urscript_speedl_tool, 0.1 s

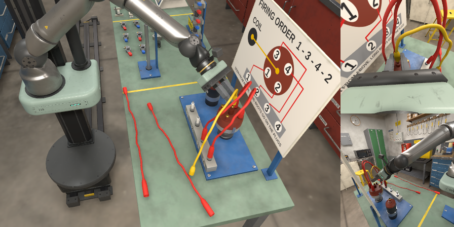R 210 635 619, 63 50 -59, -68 -1 -73, 17. Base. Camera 832, 1 76 66, 100 -1 0

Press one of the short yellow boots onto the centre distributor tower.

speedl(in_tool([-0.014, 0.001, 0.011, 0.00, 0.00, 0.00]), a=5)
rq_move(254)
set_base([0.000, 0.000, 0.00])
